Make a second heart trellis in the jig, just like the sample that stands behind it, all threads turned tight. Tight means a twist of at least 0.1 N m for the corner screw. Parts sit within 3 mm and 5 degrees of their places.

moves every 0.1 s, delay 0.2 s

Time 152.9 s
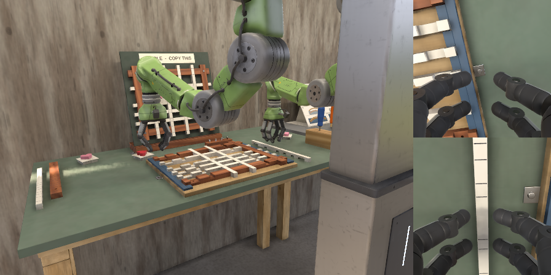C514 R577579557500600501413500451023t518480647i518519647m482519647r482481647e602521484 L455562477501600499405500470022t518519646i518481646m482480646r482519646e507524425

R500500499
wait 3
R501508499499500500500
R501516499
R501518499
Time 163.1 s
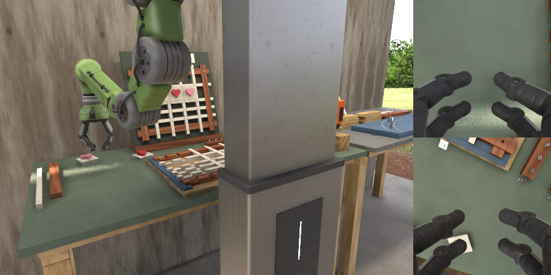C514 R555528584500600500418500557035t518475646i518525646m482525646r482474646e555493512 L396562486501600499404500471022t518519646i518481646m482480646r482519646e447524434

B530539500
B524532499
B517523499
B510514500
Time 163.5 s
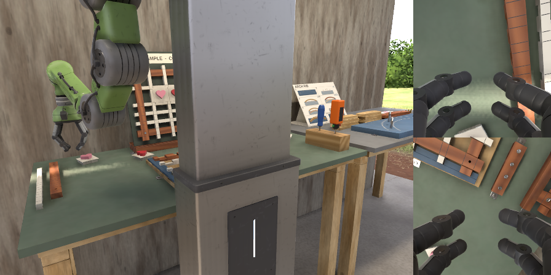C514 R534527587500600500418500557035t518475646i518525646m482525646r482474646e534493514 L375562489501600499404501471022t518519646i518481646m482480646r482519646e427524437

hold
hold
hold
hold
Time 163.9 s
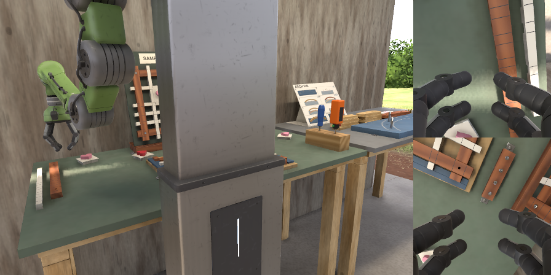C514 R530527587500600500418500557035t518475646i518525646m482525646r482474646e530493515 L371562489501600499404501471022t518519646i518481646m482480646r482519646e422524437

hold
hold
hold
hold
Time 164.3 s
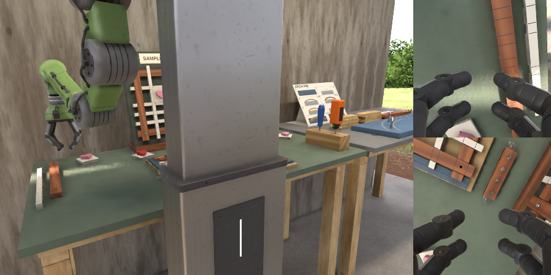C514 R531528588500600500418500557035t518475646i518525646m482525646r482474646e530493515 L372562489501600499404500471022t518519646i518481646m482480646r482519646e422524437

hold
hold
L493504493500498500500
L483510486500495500500
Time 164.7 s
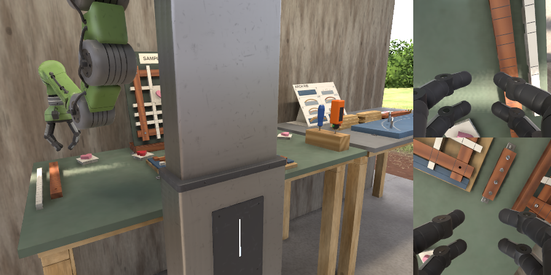C514 R531528587500600500418500557035t518475646i518525646m482525646r482474646e530493515 L371562489501600499404500471022t518519646i518481646m482480646r482519646e422524437

L473516478500491500500e491503495
L468520474500488500500e491502494
L467524473500488500500
L470525475500489501500
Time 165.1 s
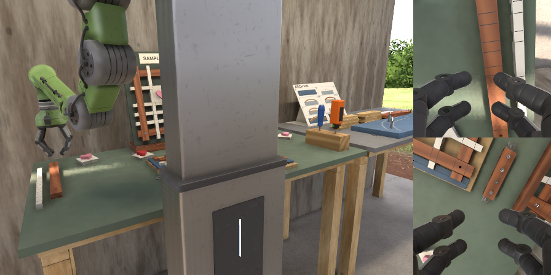C514 R531528588500600500418500557035t518475646i518525646m482525646r482474646e530493515 L362568482501600499408501460022t518519646i518481646m482480646r482519646e419525435

L479524481500492501500
L488521488501495501500
L495512495
hold
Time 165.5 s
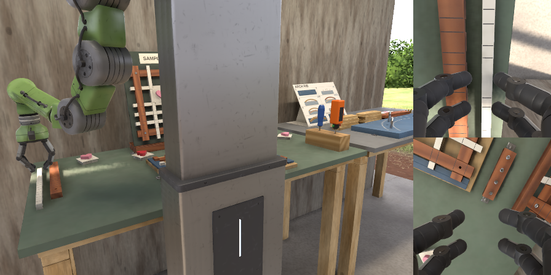C514 R531528587500600500418500557035t518475646i518525646m482525646r482474646e530493515 L352578474502600500414501449022t518519646i518481646m482480646r482519646e416527434

hold
hold
L500500499
L500501499
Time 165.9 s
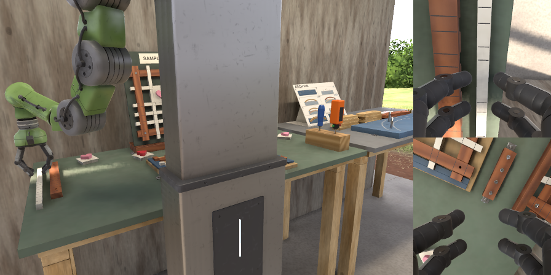C514 R531528587500600500418500557035t518475646i518525646m482525646r482474646e530493515 L352579474501600500414501449022t518519646i518481646m482480646r482519646e416527433

L500508499500500501500
L500516500
L500518500
L500515499
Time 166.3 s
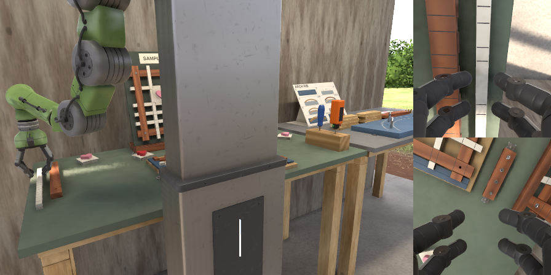C514 R531528587500600500418500557035t518475646i518525646m482525646r482474646e530493515 L352581474500600500414500449022t518519646i518481646m482480646r482519646e417528433

L500511499
L500508499500500501500t500498500i500502500m500502500r500498500
L500504499t500496500i500504500m500504500r500496500
Lt500496500
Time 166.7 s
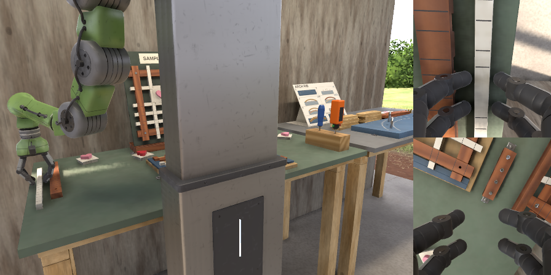C514 R531528587500600500418500557035t518475646i518525646m482525646r482474646e530493515 L352587474500600500414500449022t518519646i518481646m482480646r482519646e417529433

L501501499t500496500i500504500m500504500r500496500
Lt500496500i500504500m500504500r500496500
Li500499500m500504500
Lt500496498i500506498m500505498r500494498
Lt500487494i500520491m500519491r500481491
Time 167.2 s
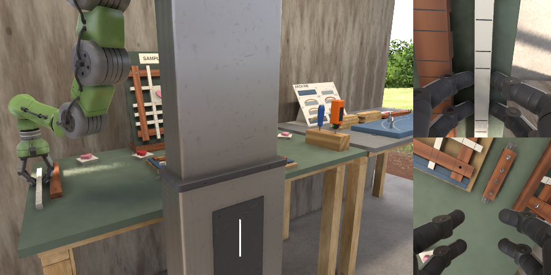C514 R531528587500600500418500557035t518475646i518525646m482525646r482474646e530493515 L352588474499600500414499449013t518514647i518485647m482485646r482515646e417529433

Lt500479489i500531484m500529484r500471484
Lt500481490i500529485m500528485r500473485
L500498499i500527485m500526486
L500494499t500482491r500474486
L500486499t500481491i500528485m500527486r500473486
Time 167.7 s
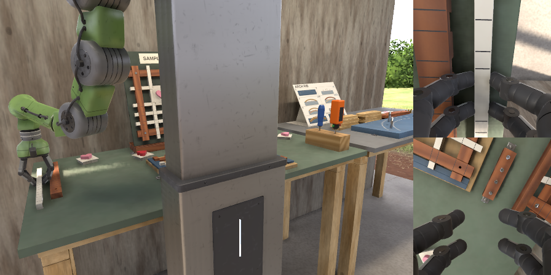C514 R531528587500600500418500557035t518475646i518525646m482525646r482474646e530493515 L352589474499600499414499449010t518513646i518487646m482487645r482513645e417529433

L502477500
L509470506
L518470515
L531478527
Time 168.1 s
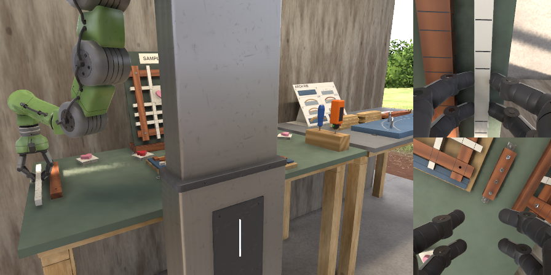C514 R531528587500600500418500557035t518475646i518525646m482525646r482474646e530493515 L352582474499600500414499449010t518513646i518487646m482487645r482513645e418528433

L542487537
L549495542
L550498543
L553501539
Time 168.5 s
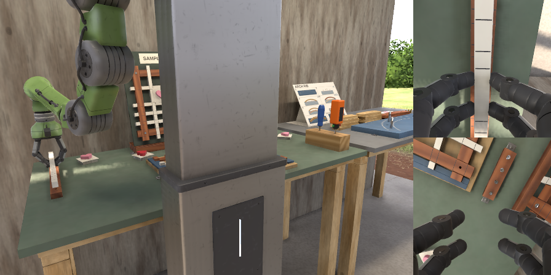C514 R531528587500600500418500557035t518475646i518525646m482525646r482474646e530493515 L363574484499600499414499449010t518513646i518487646m482487645r482513645e421528435

L556500536
L559500530500501499500
L561500524
L563500517
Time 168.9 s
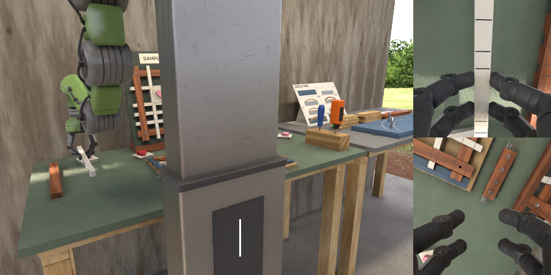C514 R531528588500600500418500557035t518475646i518525646m482525646r482474646e530493515 L388574503498600499414498449010t518513646i518487646m482487645r482513645e429529439

L565500511
L566501505
L566500501
L566500498501501499500
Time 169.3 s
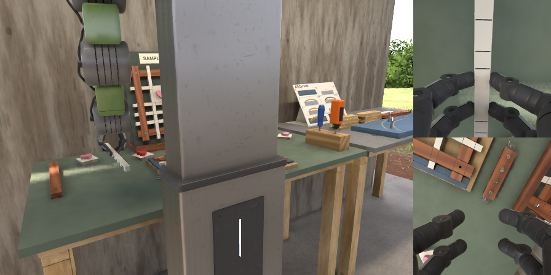C514 R531528587500600500418500557035t518475646i518525646m482525646r482474646e530493515 L414574509498600499414498450010t518513646i518487646m482487645r482513645e437530438

L567500495
L567500492
L565500491500500498500
L564500491
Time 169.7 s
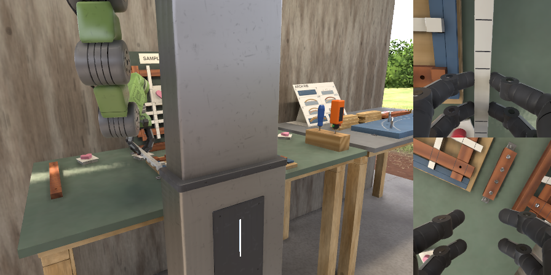C514 R531528587500600500418500557035t518475646i518525646m482525646r482474646e530493515 L438574509498600500413498451010t518513646i518487646m482487645r482513645e442531435

L562501491
L556503492
L547505493
L535508495
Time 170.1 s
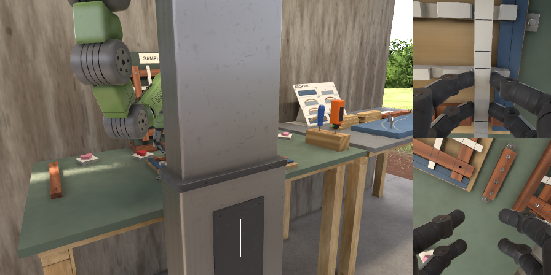C514 R531528587500600500418500557035t518475646i518525646m482525646r482474646e530493515 L464575506499600500413499451010t518513646i518487646m482487645r482513645e447532434

L523511496
L511508497
hold
hold
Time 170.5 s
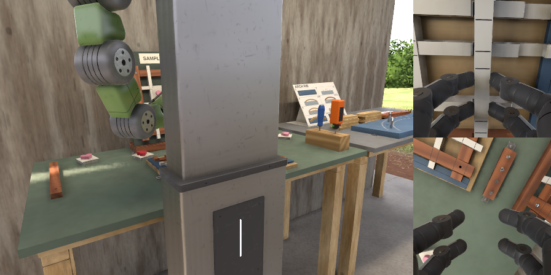C514 R531528588500600500418500557035t518475646i518525646m482525646r482474646e530493515 L480579504499600499413499451010t518513646i518487646m482487645r482513645e450532435

hold
hold
L499502499500501499500
L499504499
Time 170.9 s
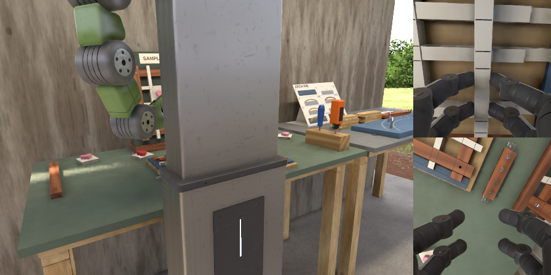C514 R531528587500600500418500557035t518475646i518525646m482525646r482474646e530493515 L480579504500600499413499450010t518513646i518487646m482487645r482513645e450532435

L499506499
L499506499
L499506499
L500506499
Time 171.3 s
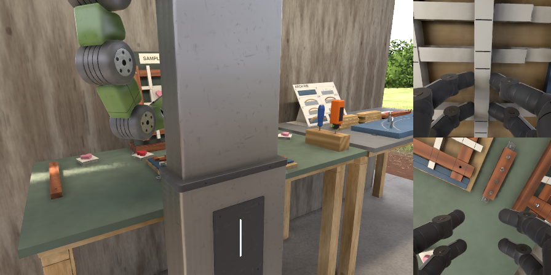C514 R531528587500600500418500557035t518475646i518525646m482525646r482474646e530493515 L480581504500600499413500451010t518513646i518487646m482487645r482513645e450533435

L500506499
L499506499
L499507499
L500509499
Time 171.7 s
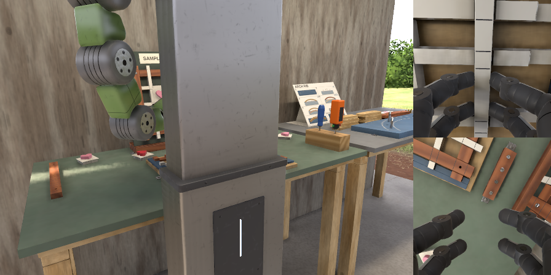C514 R531528587500600500418500557035t518475646i518525646m482525646r482474646e530493515 L480583504500600499413500451009t518513646i518487646m482487645r482513645e450533434

L500505499
hold
hold
L500502499t500490496i500515494m500514494r500486494
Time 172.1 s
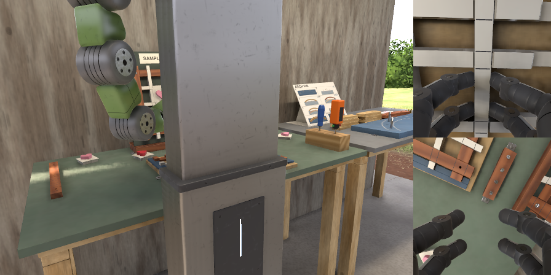C514 R531528587500600500418500557035t518475646i518525646m482525646r482474646e530493515 L480585504500600499413500451010t518513646i518487645m482487645r482513645e450533434

L499501499t500501500i500501500m500501500r500499500
Li500499500m500499500r500501500
L499501499t500501500i500499500m500499500r500501500
L499500499t500502500i500498500m500498500r500501500
L500496498t500502500i500498500m500498500r500502500
L500487498t500503500i500497500m500497500r500503500
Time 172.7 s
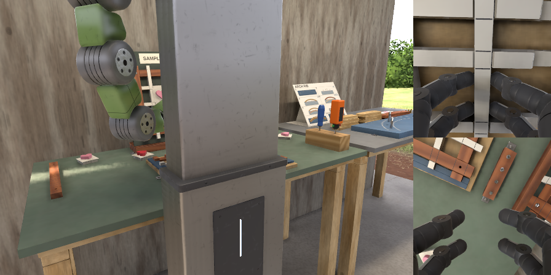C514 R531528588500600500418500557035t518475646i518525646m482525646r482474646e530493515 L480585504500600499413500451014t518515646i518485646m482485646r482515646e450533434

L497479499t500502500i500498500m500498500r500502500
L484475500t500507500i500493500m500492500r500508500
L469477502t500509500i500491500m500491500r500509500
L453485504
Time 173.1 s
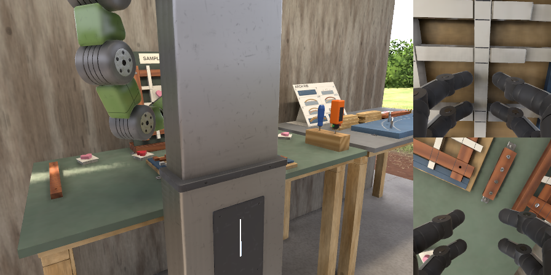C514 R531528587500600500418500557035t518475646i518525646m482525646r482474646e530493515 L479580504501600499413500451020t518518646i518482646m482482646r482518646e450533434

L442493506m500495501r500505501
L435498506
L435499506t500501501i500499501
L434500505r500501500
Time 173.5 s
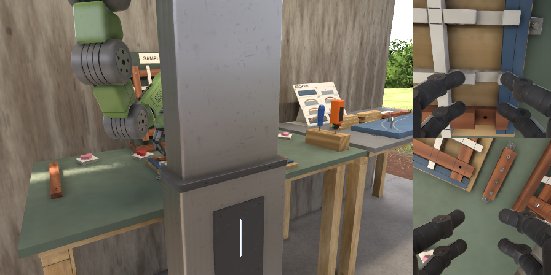C514 R531528587500600500418500557035t518475646i518525646m482525646r482474646e530493515 L456574507501600499413501451037t518527646i518474646m482473646r482527647e445532433

L434499504t500501500i500499500
L433500502
L434500500
L433500497
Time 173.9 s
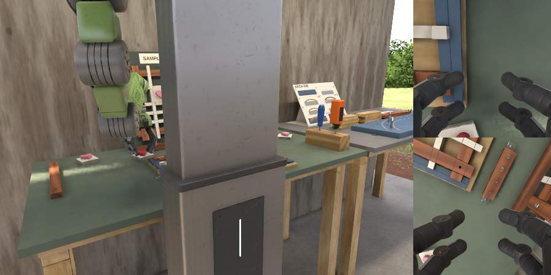C514 R531528587500600500418500557035t518475646i518525646m482525646r482474646e530493515 L433574509502600499413501451038t518527647i518473647m482473647r482527647e441531434

L433499493
L434499490
L435500487
L435500483500499502500
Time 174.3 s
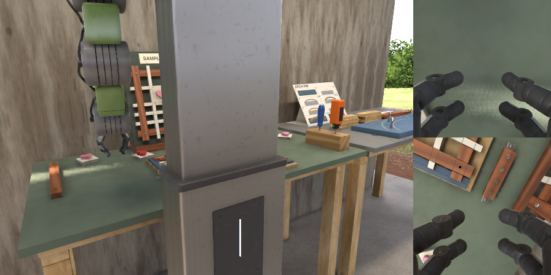C514 R531528588500600500418500557035t518475646i518525646m482525646r482474646e530493515 L402574507502600499413501451039t518528646i518473646m482473647r482527647e432529439

L436500480
L438500479
L440500479
L447502481
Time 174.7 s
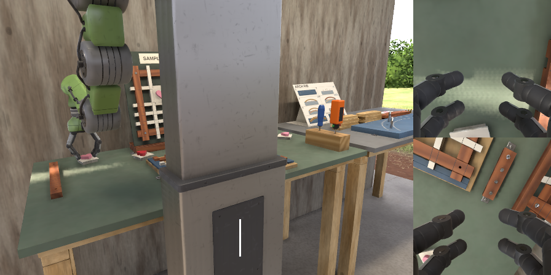C514 R531528587500600500418500557035t518475646i518525646m482525646r482474646e530493515 L379574501501600499413501450039t518528646i518472646m482473647r482527647e426528440

L455505483
L467509487
L479511491
L490508495
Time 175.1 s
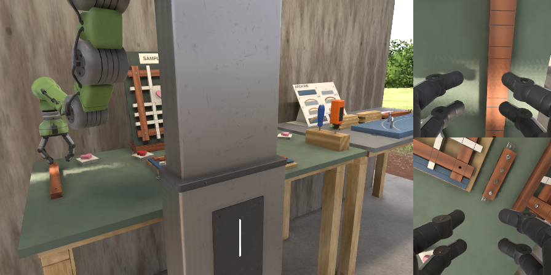C514 R531528587500600500418500557035t518475646i518525646m482525646r482474646e530493515 L358576493501600499413500450039t518528646i518472646m482473647r482527647e414524442

L497502498501500501500
hold
hold
hold
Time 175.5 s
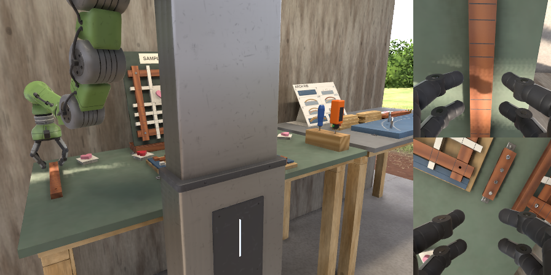C514 R531528587500600500418500557035t518475646i518525646m482525646r482474646e530493515 L355579492500600500413500451039t518528646i518472646m482473647r482527647e413525442

L500500500
L500504499
L501512498
L502517498
L502517498
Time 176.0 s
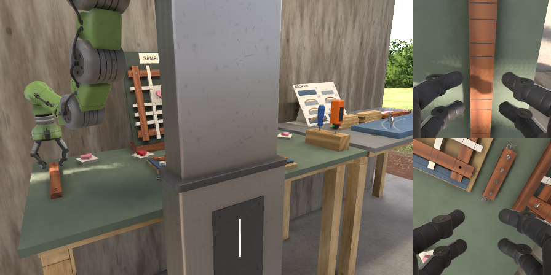C514 R531528587500600500418500557035t518475646i518525646m482525646r482474646e530493515 L355579493500600500413500450039t518528646i518472646m482473647r482527647e413525442

L501512499
L501509499
L500505499t500496500i500504500m500505500r500495500
L500503499
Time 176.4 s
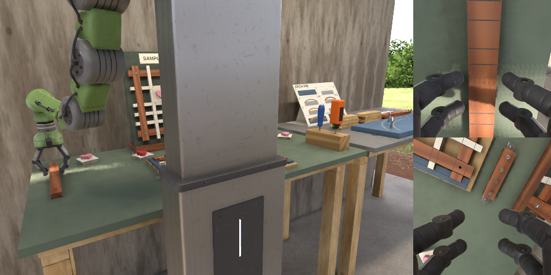C514 R531528587500600500418500557035t518475646i518525646m482525646r482474646e530493515 L355586492500600500413500451039t518528646i518472646m482473647r482527647e414526442

L500501499t500496500i500504500m500505500r500495500
Lt500496500i500504500m500505500r500495500
Lt500496500i500504500r500499500
Lt500496499i500506499m500507498r500493498
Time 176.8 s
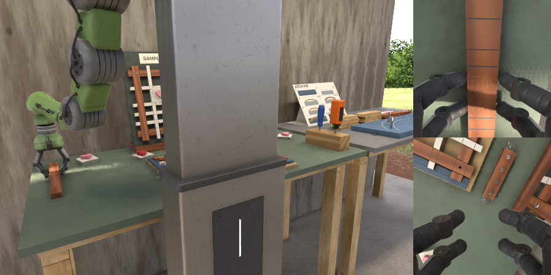C514 R531528587500600500418500557035t518475646i518525646m482525646r482474646e530493515 L355588492500600500413500451030t518523646i518477646m482477647r482523647e414526442

Lt500487495i500520493m500521492r500478492
Lt500478490i500531485m500532484r500467484
Lt500480492i500528487m500530486r500470486
L500498499t500483493i500525489m500527488r500473488
L500497499m500526489r500474489
L500491499t500484494i500524490
L500481499
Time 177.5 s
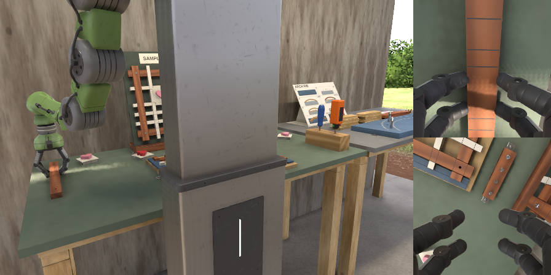C514 R531528587500600500418500557035t518475646i518525646m482525646r482474646e530493515 L355587492500600500413500451026t518521646i518479646m482479646r482521646e414526442

L505472502
L515468508
L530472518
L544482527
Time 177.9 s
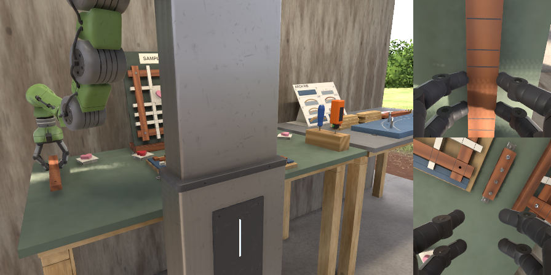C514 R531528587500600500418500557035t518475646i518525646m482525646r482474646e530493515 L358578494500600500413500450026t518521646i518479646m482479646r482521646e415525442

L555492529
L562497525
L565500517
L566500509
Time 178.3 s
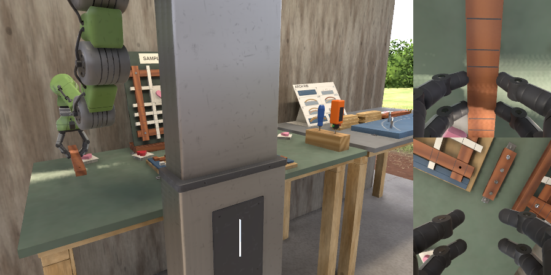C514 R531528588500600500418500557035t518475646i518525646m482525646r482474646e530493515 L378573505499600500413499450026t518521646i518479646m482479646r482521646e423526443

L567499502
L568500496
L567500493
L567500490
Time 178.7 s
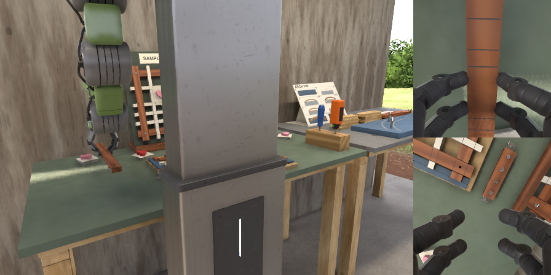C514 R531528587500600500418500557035t518475646i518525646m482525646r482474646e530493515 L402573507499600500413499450026t518521646i518479646m482479646r482521646e432529439

L567500488
L566500487
L566500486
L565500486
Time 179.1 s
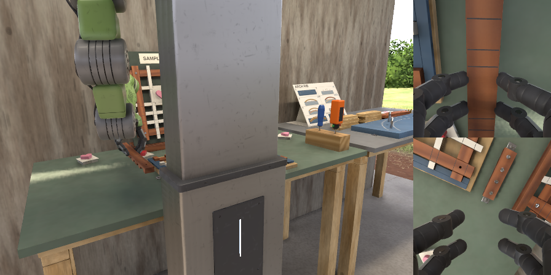C514 R531528587500600500418500557035t518475646i518525646m482525646r482474646e530493515 L433573503499600500413499450026t518521646i518479646m482479646r482521646e441532429

L560502487
L553504488
L542507491
L529511493
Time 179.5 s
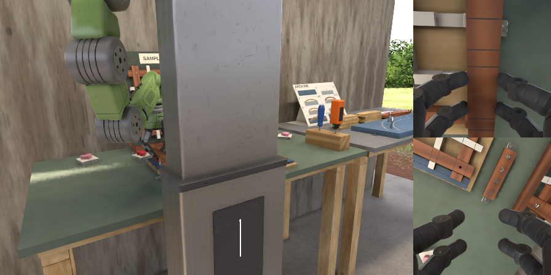C514 R531528587500600500418500557035t518475646i518525646m482525646r482474646e530493515 L458574498499600500413499450026t518521646i518479646m482479646r482521646e444533425

L517510496500501498500
L507505497
hold
hold
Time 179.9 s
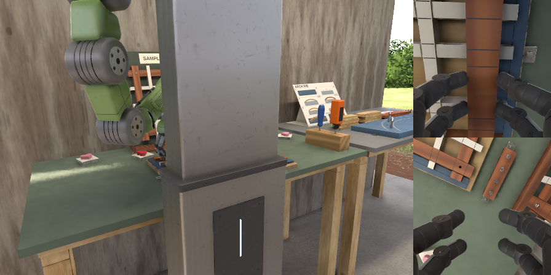C514 R531528588500600500418500557035t518475646i518525646m482525646r482474646e530493515 L467577496500600500413500451026t518521646i518479646m482479646r482521646e445534425

hold
L499503499
L499506499499500500500
L499508499
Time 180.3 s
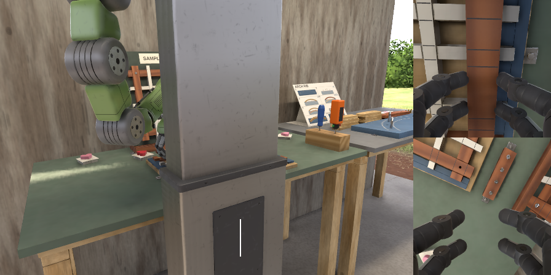C514 R531528587500600500418500557035t518475646i518525646m482525646r482474646e530493515 L466578496500600500413500451026t518521646i518479646m482479646r482521646e445534425

L499507499r500475490
L499506499
L499505499
L500506498
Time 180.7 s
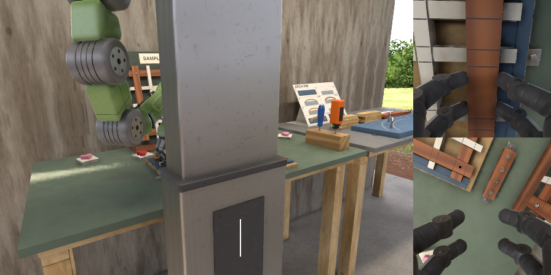C514 R531528588500600500418500557035t518475646i518525646m482525646r482474646e530493515 L466581496500600499413500451026t518521646i518479646m482479646r482521646e445534425

L500506498
L500506499
L500506499501500500500
hold
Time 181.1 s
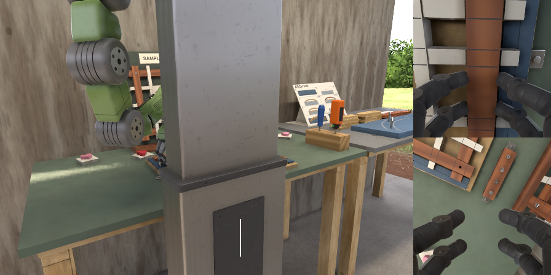C514 R531528587500600500418500557035t518475646i518525646m482525646r482474646e530493515 L466584496500600499413500451026t518521646i518479646m482479646r482521646e444535424

hold
hold
Lt500487496i500519493m500520493r500480493
Lt500496499i500507498m500507498r500493498
L499502498500500500500t500501500i500499500m500499500r500501500
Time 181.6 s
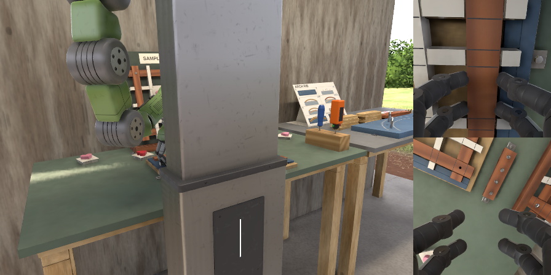C514 R531528587500600500418500557035t518475646i518525646m482525646r482474646e530493515 L466584496500600499413500451026t518521646i518479646m482479646r482521646e444535424

L499501498i500499500m500499500
Lt500502500i500499500m500499500r500502500
L499499499t500503500i500498500m500498500r500503501
L499489499t500505500i500496500m500496500r500505501
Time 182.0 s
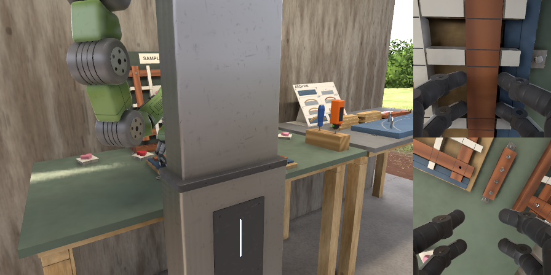C514 R531528587500600500418500557035t518475646i518525646m482525646r482474646e530493515 L466584496500600499413499451030t518523646i518477646m482477647r482522646e444535424

L496479500t500501500i500499500m500499500r500503501
L483475505500504500500m500499500
L467479511500509500500
L451487518500515500500t500500501i500500501
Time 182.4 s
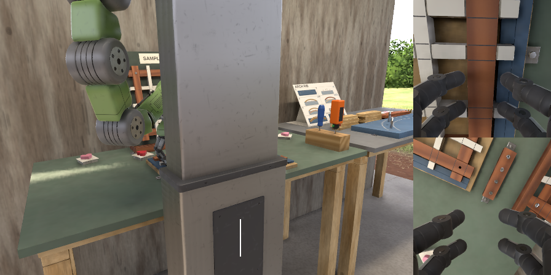C514 R531528588500600500418500557035t518475646i518525646m482525646r482474646e530493515 L465579497500600500412500452035t518526646i518474646m482474647r482526647e444534425

L442495522500520500500t500501501i500499500
L437499524500523501500
L436499524500526501500
L435499524500528501500
